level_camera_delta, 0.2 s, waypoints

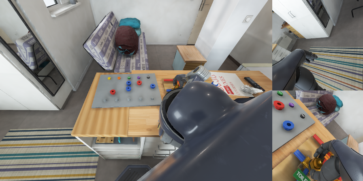R 310 562 548, 0 100 -1, -23 1 97, 33, tips 15 23 124, 24 71 125, 6 71 125, -10 40 63, -21 38 56. L -509 484 -36, 0 100 0, 71 0 -71, 96, tips 15 12 123, 21 -106 124, 4 -106 125, -13 -107 122, -28 -104 102. Base. Head -45 48. Camera 1549, 0 74 67, 100 0 0

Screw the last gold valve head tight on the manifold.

R500499501500448501493t500504500i500497500m500497500r500500503l500500504 L500500500500500500500 B500500500
